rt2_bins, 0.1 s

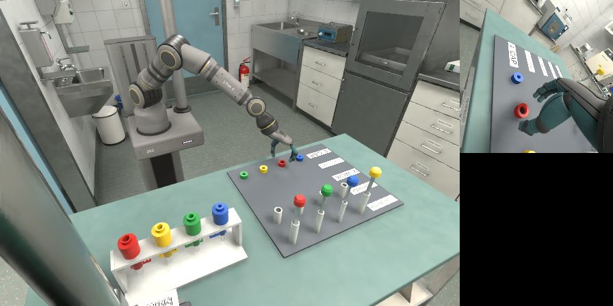R 457 398 52, 0 -1 -100, 72 70 -1, 52, tips 13 7 104, 18 72 106, 3 72 105. Base. Camera 1063 -58 595, -76 31 -58, 40 92 -3

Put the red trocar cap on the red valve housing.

0 128 128 128 128 128 128 90 128 128 128 128 128 128 128 128 128 128 128 128
